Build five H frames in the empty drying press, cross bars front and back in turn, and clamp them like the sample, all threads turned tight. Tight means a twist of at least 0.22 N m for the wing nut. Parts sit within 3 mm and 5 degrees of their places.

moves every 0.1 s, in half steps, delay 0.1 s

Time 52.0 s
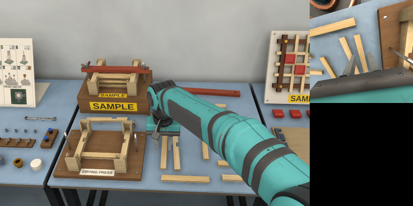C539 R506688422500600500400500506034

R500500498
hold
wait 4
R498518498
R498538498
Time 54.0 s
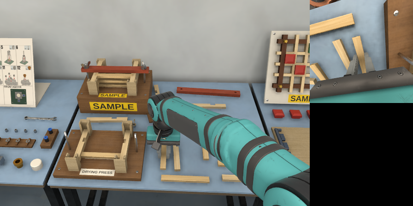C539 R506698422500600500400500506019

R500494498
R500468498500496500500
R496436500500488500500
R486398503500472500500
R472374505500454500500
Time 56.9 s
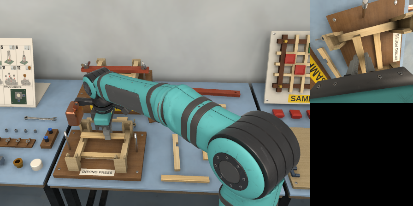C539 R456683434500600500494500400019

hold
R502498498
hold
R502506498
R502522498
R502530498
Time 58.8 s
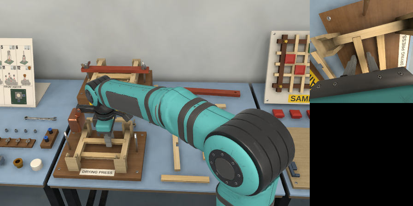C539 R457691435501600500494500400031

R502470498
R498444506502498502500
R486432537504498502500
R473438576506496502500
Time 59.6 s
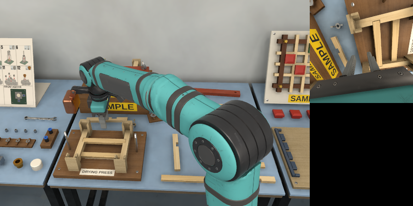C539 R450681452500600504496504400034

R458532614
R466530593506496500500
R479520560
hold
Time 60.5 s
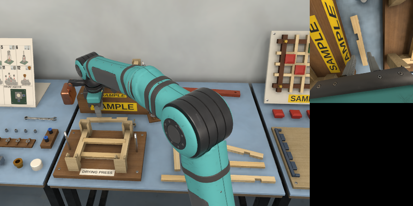C539 R442688473500600508499508400034

R500526498502502500500
R500542498
R500548498
R502542498
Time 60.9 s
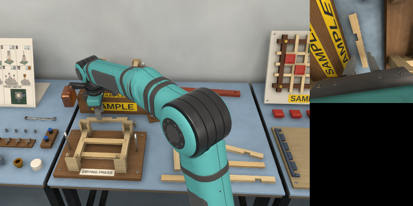C539 R442692473500600509498509400034

R502528498
R502516498
R502508498
hold
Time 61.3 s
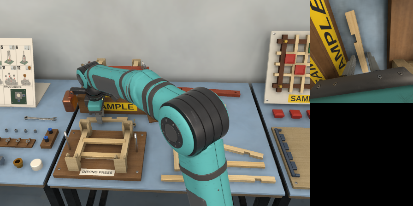C539 R442697473500600509498509400034

hold
hold
hold
R502496500500500500477
hold
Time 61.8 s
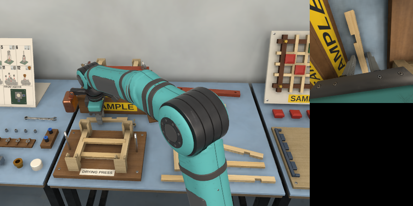C539 R442698473500600509498509400034

hold
hold
R502480496500504502500
R500450496500512502500
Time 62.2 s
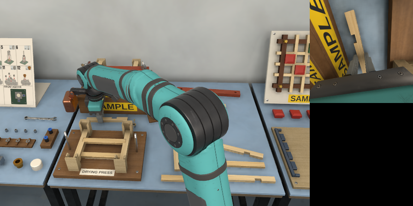C539 R442697473501600509498509400019

R498418486500532502500
R495394472500558500500
R491388455500580500500
R486396439500592500500
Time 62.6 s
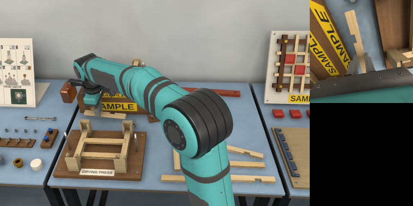C539 R441686470501600508479509403019

R484412430500598500500
R482428423500600500500
R479440417500602500500
R477452411500602500500
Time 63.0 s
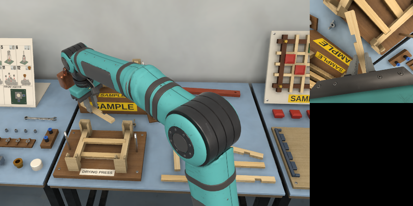C539 R438672460505600507432509427019

R474466402499602499500
R471480392498602499500
R472506396500594500500
R475534413500580500500
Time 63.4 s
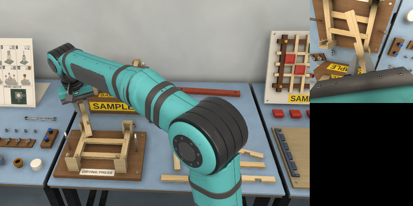C539 R434667444508600502404509474019

R484542438500558500500
R491534465498534500500
R498516484
hold
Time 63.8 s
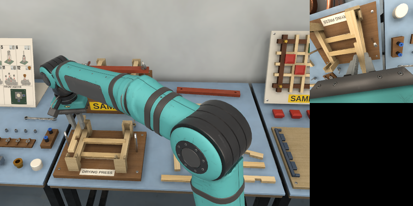C539 R431673435509600500401509505019

hold
hold
R502508498500500508500
R502520498501502512500
R502532498501502512500
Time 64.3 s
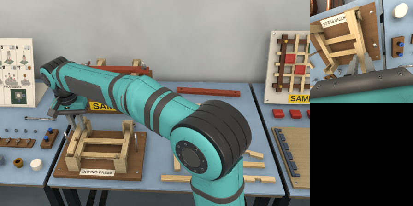C539 R431674435508600499401508506019

R502540498
R502550498
R502558498
R502550500502500502500
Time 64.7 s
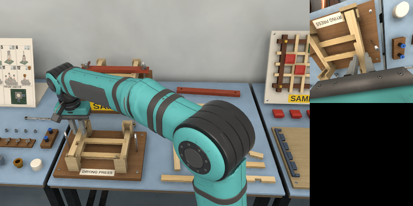C539 R431680435503600499400503507020

R502536498
hold
R502506498
hold
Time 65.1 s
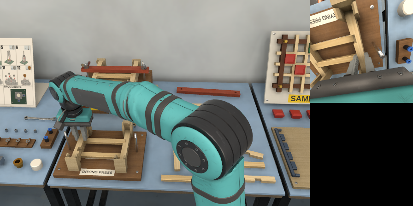C539 R431687435503600500400503507019

hold
hold
R502500498498500498512
hold
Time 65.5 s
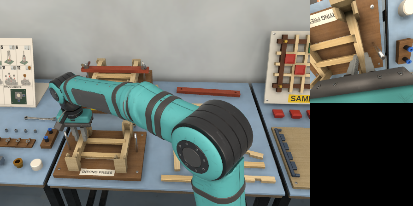C539 R431687435503600500400503507019

hold
R502500498500500500500
hold
hold
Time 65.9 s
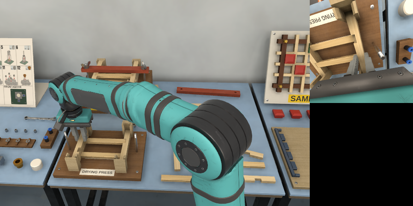C539 R431687435503600500400503507027

R502492500
R504462500500498500500
R512428499500496500500
R544400495500488500500
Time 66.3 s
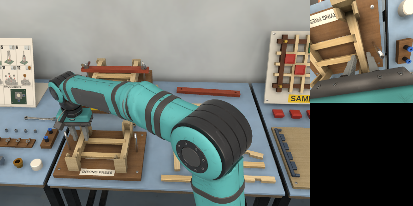C539 R431685435503600500400503506031

R582390493500480502500
R626404493500472502500
R654428492500466502503
R672456490500462500500
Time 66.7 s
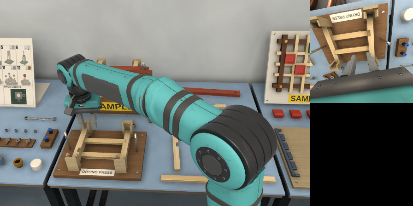C539 R444670434502600500400502495033

R679474489500458500500
R681488487500454500500
R683498487500450500500
R684508489500448500500
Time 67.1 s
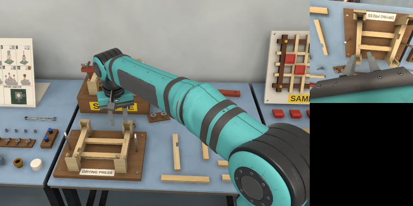C539 R471666433501600500404502472034

R685514489500448500500
R684520489500448500500
R682524488500446500500
R681526488500446500500
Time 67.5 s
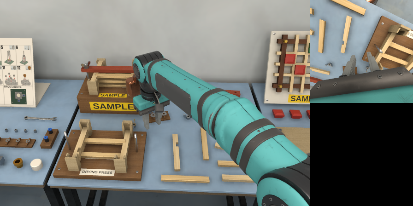C539 R500668431500600501416501446034

R680530489501448498500
R681534490501450498500
R681538488501452499500
R680542491499454499500
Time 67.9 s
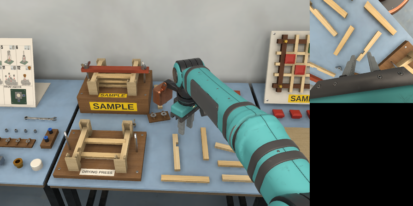C539 R529673430500600501434500425034

R677544490499456498500
R675548490499460498500
R666550490499464498500
R646552491499472498500
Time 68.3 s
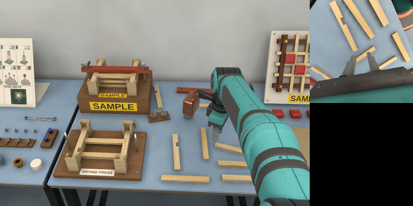C539 R556680428499600500454500411034

R616550492501480497500
R576536495501488497500
R540520497
hold
